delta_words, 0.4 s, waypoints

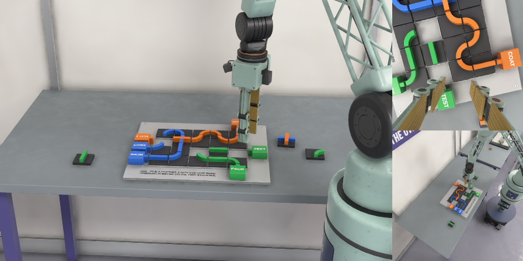R 161 851 1679, -1 100 0, 43 1 90, 60. Base. Camera 926, 0 45 89, 100 0 0

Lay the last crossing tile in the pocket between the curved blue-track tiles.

R right 120 down 6 away 49 cw 27 tipright 1 B500500500
